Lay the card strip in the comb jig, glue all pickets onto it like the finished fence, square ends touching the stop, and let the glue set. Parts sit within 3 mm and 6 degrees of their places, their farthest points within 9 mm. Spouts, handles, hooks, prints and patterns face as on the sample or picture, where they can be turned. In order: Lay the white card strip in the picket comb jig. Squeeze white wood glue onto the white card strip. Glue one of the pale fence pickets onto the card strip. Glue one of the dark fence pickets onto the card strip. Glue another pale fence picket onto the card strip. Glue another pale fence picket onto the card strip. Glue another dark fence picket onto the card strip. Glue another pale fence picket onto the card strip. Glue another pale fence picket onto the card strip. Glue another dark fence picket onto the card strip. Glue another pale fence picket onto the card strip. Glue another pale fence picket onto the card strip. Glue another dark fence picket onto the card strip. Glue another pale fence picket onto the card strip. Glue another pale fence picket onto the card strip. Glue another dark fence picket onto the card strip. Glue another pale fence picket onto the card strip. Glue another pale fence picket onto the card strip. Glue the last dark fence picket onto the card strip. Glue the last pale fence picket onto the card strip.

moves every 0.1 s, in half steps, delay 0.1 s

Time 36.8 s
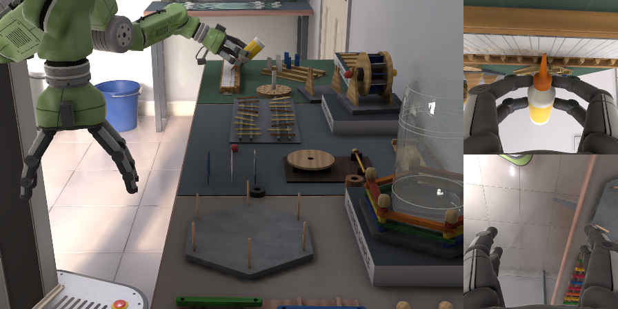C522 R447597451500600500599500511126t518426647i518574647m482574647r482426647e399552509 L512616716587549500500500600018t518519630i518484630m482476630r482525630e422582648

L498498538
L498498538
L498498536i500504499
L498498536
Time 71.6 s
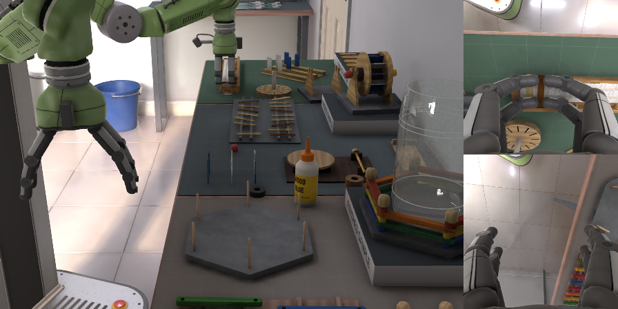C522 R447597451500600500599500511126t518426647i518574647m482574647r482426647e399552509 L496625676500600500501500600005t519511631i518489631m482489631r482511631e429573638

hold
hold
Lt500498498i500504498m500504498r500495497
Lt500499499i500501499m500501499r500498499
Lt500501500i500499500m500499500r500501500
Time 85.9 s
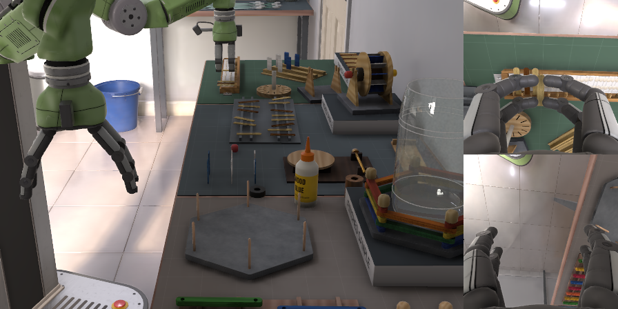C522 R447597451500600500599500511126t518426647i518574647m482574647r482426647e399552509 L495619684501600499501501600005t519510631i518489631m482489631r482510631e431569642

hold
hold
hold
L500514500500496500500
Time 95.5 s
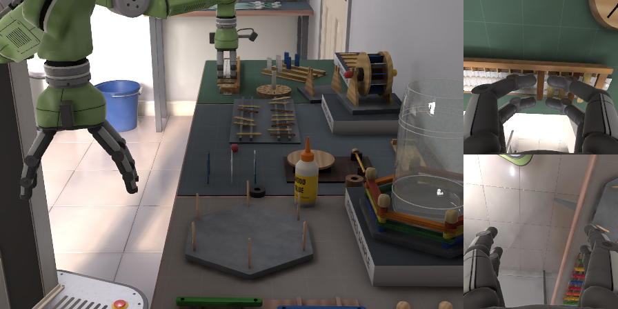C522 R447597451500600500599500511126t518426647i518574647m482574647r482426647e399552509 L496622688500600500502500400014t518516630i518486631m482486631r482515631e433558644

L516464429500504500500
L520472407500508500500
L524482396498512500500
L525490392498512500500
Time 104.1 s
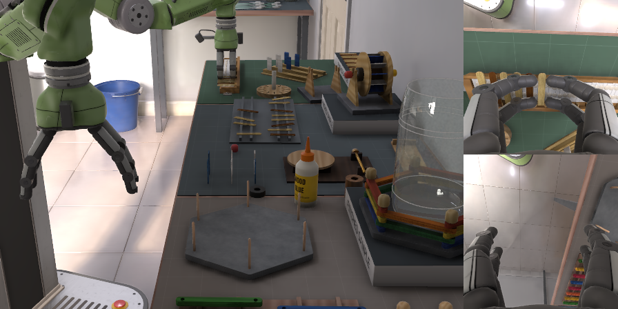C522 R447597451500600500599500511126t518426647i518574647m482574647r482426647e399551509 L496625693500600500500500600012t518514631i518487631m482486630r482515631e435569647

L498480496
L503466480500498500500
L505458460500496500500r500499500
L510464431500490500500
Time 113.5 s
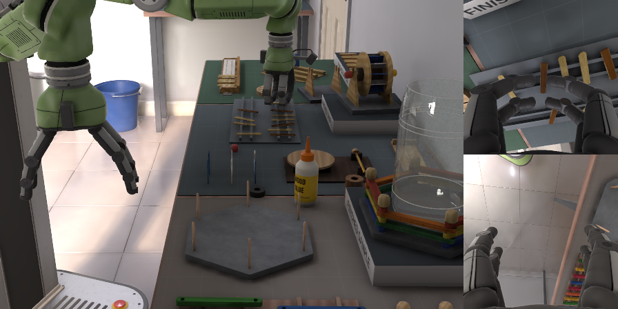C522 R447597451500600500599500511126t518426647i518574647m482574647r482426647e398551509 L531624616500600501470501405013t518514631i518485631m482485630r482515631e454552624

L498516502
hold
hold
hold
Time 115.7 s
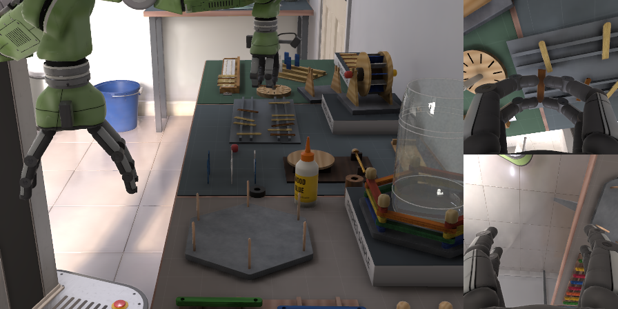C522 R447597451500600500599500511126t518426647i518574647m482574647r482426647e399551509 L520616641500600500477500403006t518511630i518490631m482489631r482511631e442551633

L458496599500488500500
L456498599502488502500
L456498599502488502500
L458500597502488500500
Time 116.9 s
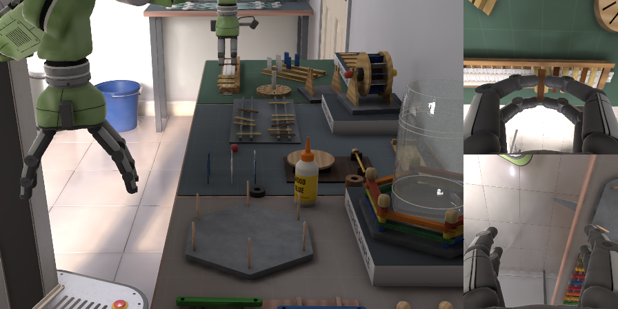C522 R447597451500600500599500511126t518426647i518574647m482574647r482426647e399551509 L496618699500600500499500400006t518511630i518490631m482489631r482511631e437552650

L493508512
hold
hold
hold
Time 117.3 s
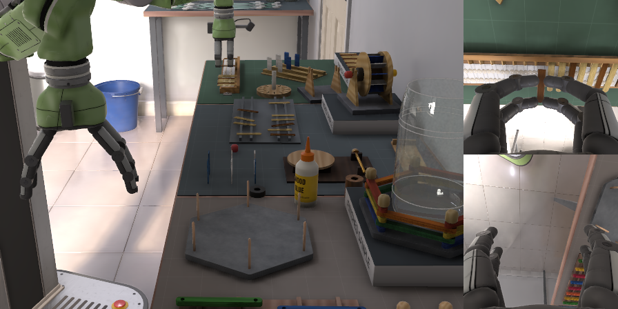C522 R447597451500600500599500511126t518426647i518574647m482574647r482426647e399551509 L494619702500600500499500400006t518511630i518490631m482489631r482511631e437553651

hold
L500514500500498500500
L502528502
L502530502500498500500
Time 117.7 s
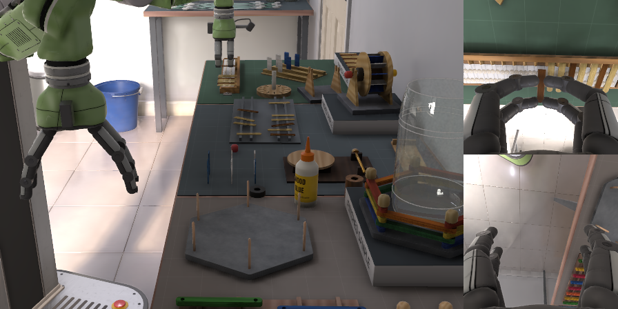C522 R447597451500600500599500511126t518426647i518574647m482574647r482426647e399551509 L495621702500600500500500400006t518511630i518490631m482489631r482511631e437554651

L502520502
L502512500
L506504500
hold
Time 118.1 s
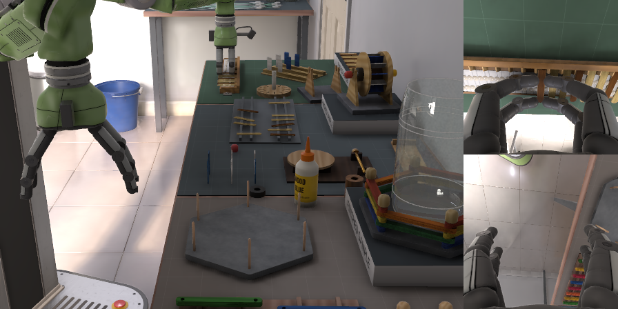C522 R447597451500600500599500511126t518426647i518574647m482574647r482426647e399551509 L496625702500600500501500400006t518511630i518490630m482489631r482510631e438555652

hold
L500502500
hold
Lt500498499i500503498m500504497r500496497
Lt500499499i500501499m500502499r500498499
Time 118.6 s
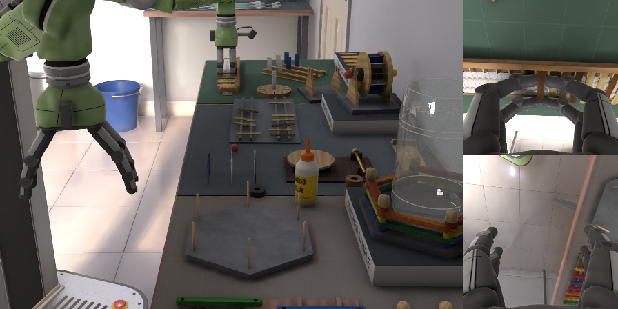C522 R447597451500600500599500511126t518426647i518574647m482574647r482426647e399551509 L496625702500600500501500400006t518511630i518490630m482489631r482510631e438555652

Lt500501500i500499500m500499500r500501500
Lt500502500m500498500
Lt500503500i500498500m500498500r500503500
Li500497500m500497500r500503501
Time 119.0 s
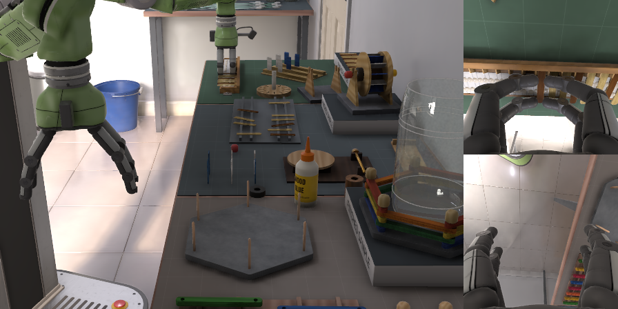C522 R447597451500600500599500511126t518426647i518574647m482574647r482426647e399551509 L496625702500600500501500400007t518512629i518489630m482488630r482511630e438555652

Lt500503501m500498500r500503501
Lr500503501
L500498498r500503501
L498488498r500503502
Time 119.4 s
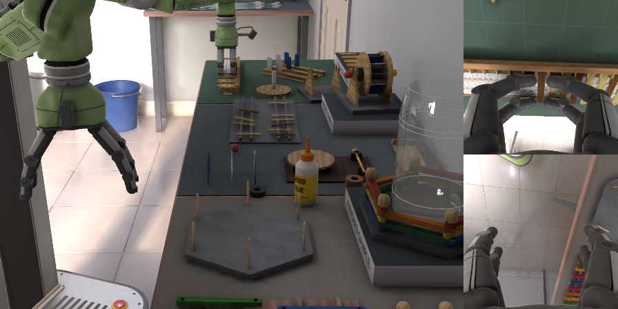C522 R447597451500600500599500511126t518426647i518574647m482574647r482426647e399551509 L496625702500600500501500400012t518515630i518486630m482486630r482513630e438555652

L500478492
L502466470t500499500r500501500
L504460442500502500500i500499500
L507464413500508500500r500500499
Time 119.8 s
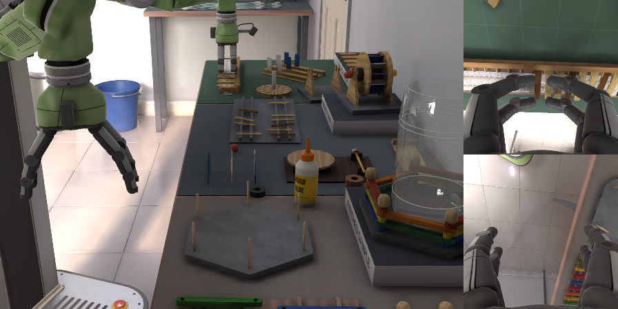C522 R447597451500600500599500511126t518426647i518574647m482574647r482426647e399551509 L497621698500600500500500400013t518515630i518486630m482486630r482515631e436553648

L512472395500514500500
L513482389498520500500
L513488387498522500500
L511492387498524500500
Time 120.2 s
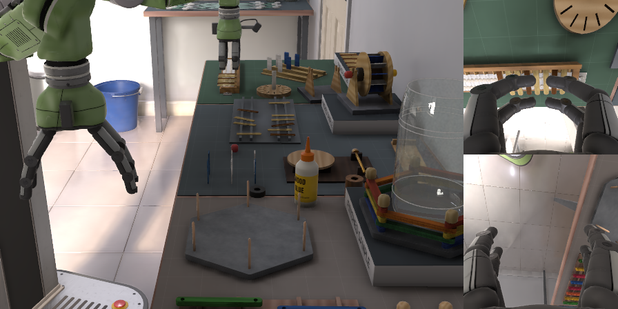C522 R447597451500600500599500511126t518426647i518574647m482574647r482426647e399551509 L499615677500600501489501401013t518514630i518485630m482486630r482515631e431551638

L511492387498524500500
L513494387498524500500
L513496387498524500500
L513500387498524500500
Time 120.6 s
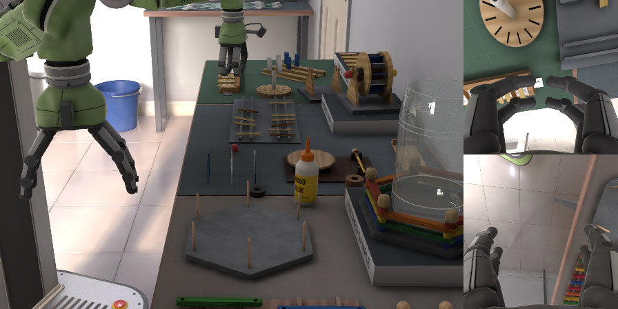C522 R447597451500600500599500511126t518426647i518574647m482574647r482426647e399551509 L502614656500600501475501403013t518514630i518485630m482486630r482515631e428551633

L513502387498524500500
L513504387498522500500
L513504387498522500500
L513508387498522500500
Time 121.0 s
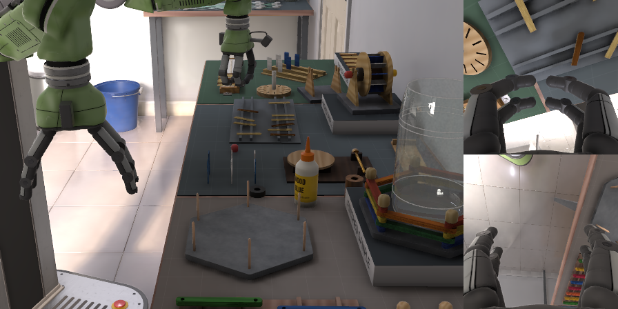C522 R447597451500600500599500511126t518426647i518574647m482574647r482426647e399551509 L505615630500600501457501410013t518514630i518485630m482486630r482515631e428550628

L513514389498522500500
L512524395498516500500
L510530405498510500500
L508536433
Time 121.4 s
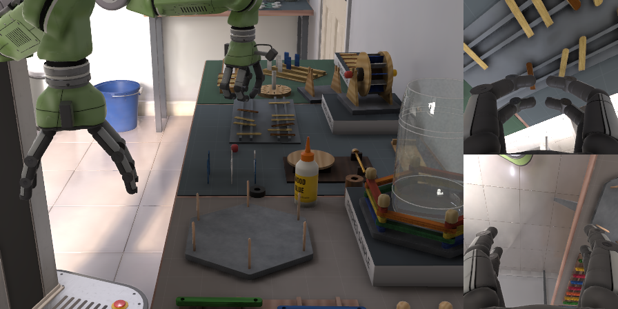C522 R447597451500600500599500511126t518426647i518574647m482574647r482426647e399551509 L508618607500600501446501416013t518514630i518485630m482486630r482515631e434551623

L504538464
L499532488
L498520498
L498510502
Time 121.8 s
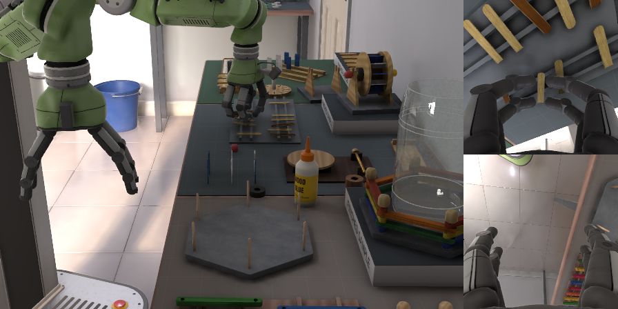C522 R447597451500600500599500511126t518426647i518574647m482574647r482426647e398551509 L509626600499600501445500417013t518514630i518485630m482486630r482515631e435553621

hold
hold
hold
hold
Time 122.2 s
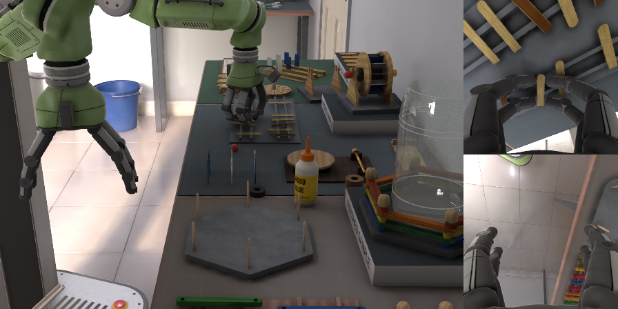C522 R447597451500600500599500511126t518426647i518574647m482574647r482426647e399551509 L509626600500600500445500417013t518514630i518485630m482486630r482515631e435553621

hold
L500500502
hold
Lm500500501
hold
Lt500500501
Lt500498500i500502500m500502500r500497500
Lt500495500i500505500m500505500r500495500
Lr500495500
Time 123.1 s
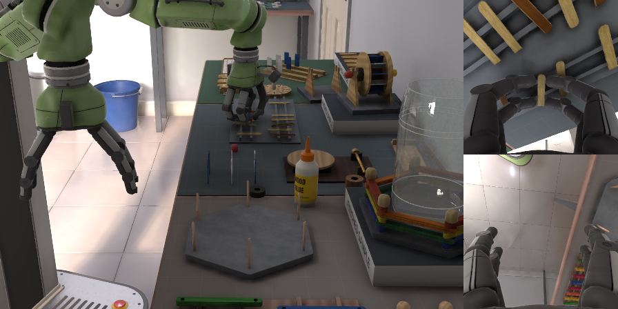C522 R447597451500600500599500511126t518426647i518574647m482574647r482426647e399551509 L509626600500600500445500417009t518512630i518487630m482488630r482512631e435553621

Lt500496500i500505500m500505500r500495500
Lt500501500i500501500m500501500r500499500
L498500502t500499498i500504497m500504497r500496497
Lt500498497i500505496m500505496r500495496
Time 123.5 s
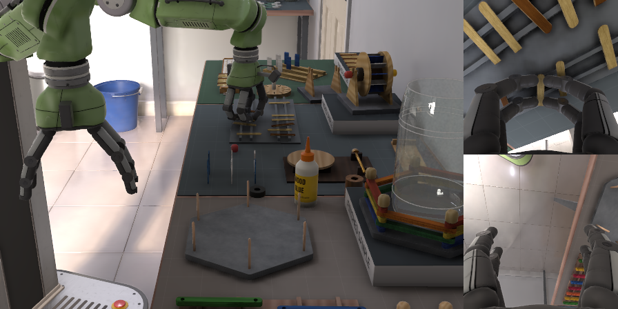C522 R447597451500600500599500511126t518426647i518574647m482574647r482426647e399551509 L509626600500600500445500417005t518511630i518489631m482489631r482511631e435553621

L498490502t500498498i500504497m500505497
L498478508i500504498e496500502
Re502500498 L496464526500502498500e489508509
L493460551500508500500
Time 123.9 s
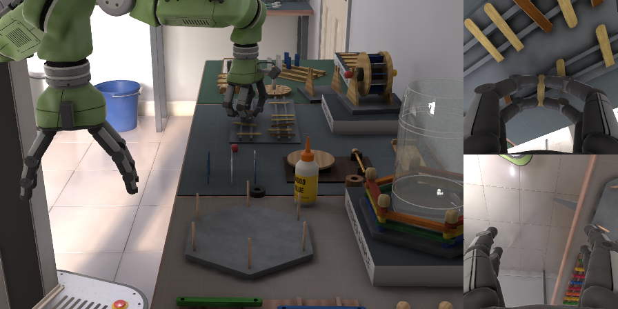C522 R447597451500600500599500511126t518426647i518574647m482574647r482426647e399551509 L509623602500600500444500417006t518511630i518490630m482489630r482511631e434554622

L489462577500526500500
L486470597500546500500
L485480607500568500500
L485486607500582502500
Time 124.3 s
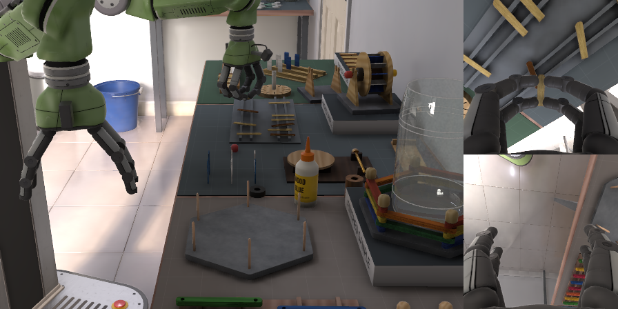C522 R447597451500600500599500511126t518426647i518574647m482574647r482426647e399551509 L506616620501600499422500437006t518511630i518490630m482489630r482511631e429554627

L485492607502590500500
L485494607502592500500
L485496609502594500500
L485496609502594500500
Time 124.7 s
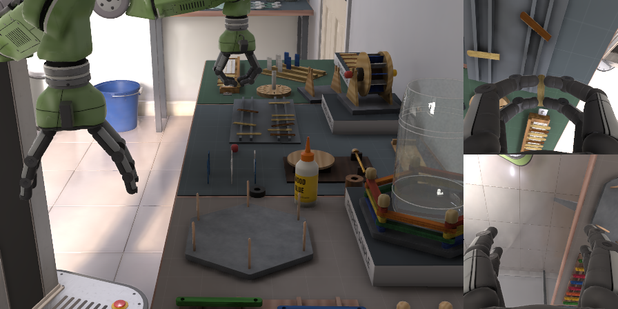C522 R447597451500600500599500511126t518426647i518574647m482574647r482426647e399551509 L503615642500600499400500498006t518511630i518490630m482489630r482511631e427557631

L485498609502594500500
L485498607502594500500
L485498607502594500500
L485500607502592500500
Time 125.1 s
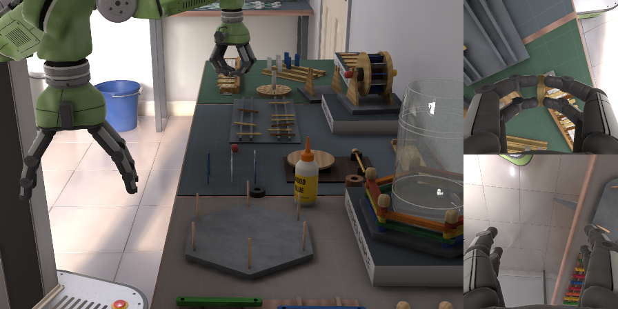C522 R447597451500600500599500511126t518426647i518574647m482574647r482426647e399551509 L500614665500600499420501560006t518511630i518490630m482489630r482511631e429560636

L487502609502592500500
L487502609502592500500
L485504609502588500500
L484506605502578500500
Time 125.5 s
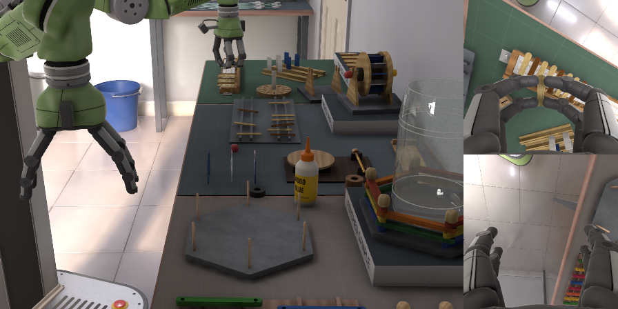C522 R447597451500600500599500511126t518426647i518574647m482574647r482426647e399551509 L497615687500600499472501596006t518511630i518490630m482489630r482511631e434562644

L486510597502556500500
L489512587502534500500
L492514561
L494514534504504500500
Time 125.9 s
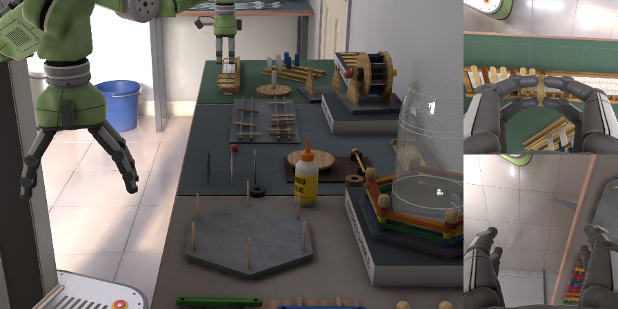C522 R447597451500600500599500511126t518426647i518574647m482574647r482426647e399551509 L495618705500600499500501600006t518511630i518490630m482489630r482511631e439563653

L497510512
hold
L500498500
hold
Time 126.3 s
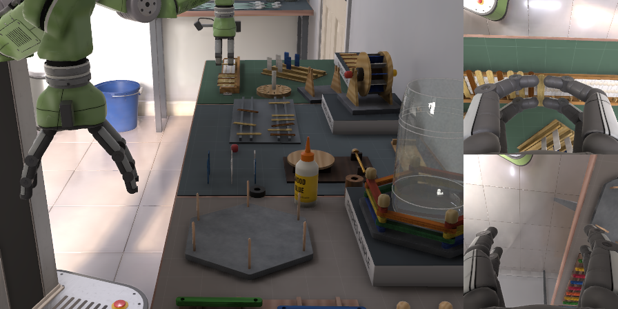C522 R447597451500600500599500511126t518426647i518574647m482574647r482426647e399551509 L495619707500600500501500600006t518511630i518490630m482489630r482511631e439563654

L500502500e500488500
Re500492500 L500514498e500496500
L500526498
L500530498
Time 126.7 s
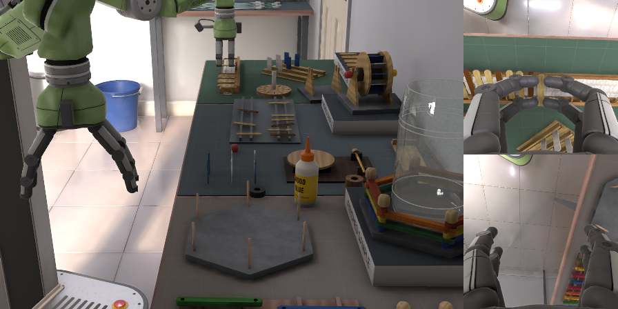C522 R447597451500600500599500511126t518426647i518574647m482574647r482426647e398550509 L495622706499600500501500600006t518511630i518490630m482489630r482511631e439563654

L504520500
L504510500
L506504500
hold
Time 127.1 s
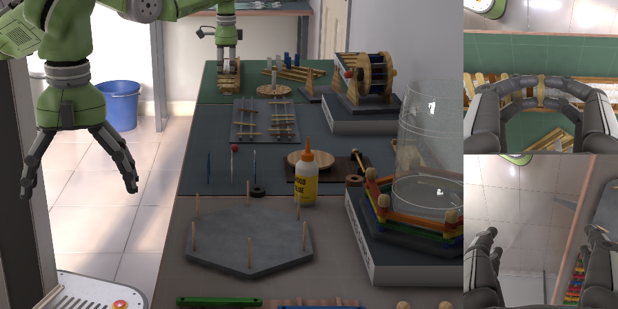C522 R447597451500600500599500511126t518426647i518574647m482574647r482426647e398550509 L496625706500600500500500600006t518511630i518490630m482489630r482511630e439564654

hold
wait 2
Lt500499500i500502499m500503499r500497499
Lt500501500i500501500m500501500r500499500
Li500499500m500499500r500501500
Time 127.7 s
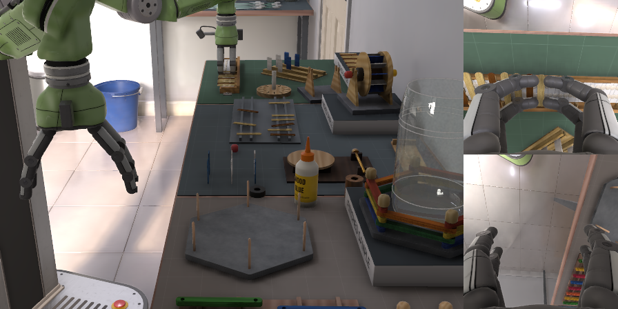C522 R447597451500600500599500511126t518426647i518574647m482574647r482426647e399550509 L496625706500600500501500600006t518511630i518490630m482489630r482511631e439564654

Lt500502500i500498500m500498500r500502500
Lt500502500i500497500m500497500r500503500
hold
Lm500497501
